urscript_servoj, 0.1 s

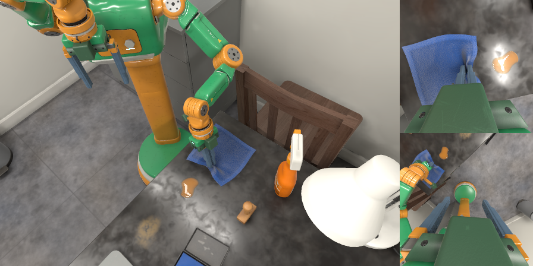R joints 142 -3 -112 62 -34 98 -123, 329 10 1109, 0 0 -100, 0 -100 0, 80. L joints 36 44 -47 97 42 -86 76, 408 239 777, 23 10 -97, 61 -79 6, 5. Torso joints 768. Camera 825 238 1576, -56 -3 -83, 8 99 -8
servoj([2.4793, -0.0459, -1.9618, 1.0787, -0.5947, 1.7069, -2.1388]) # right
rq_move(0) # right
servoj([0.6302, 0.7682, -0.8215, 1.6905, 0.7250, -1.5069, 1.3238]) # left
rq_move(240) # left
set_torso([0.768])

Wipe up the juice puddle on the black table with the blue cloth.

servoj([2.4770, -0.0468, -1.9628, 1.0737, -0.5957, 1.7089, -2.1417]) # right
servoj([0.5948, 0.7582, -0.7881, 1.6969, 0.7353, -1.4018, 1.3291]) # left
rq_move(255) # left
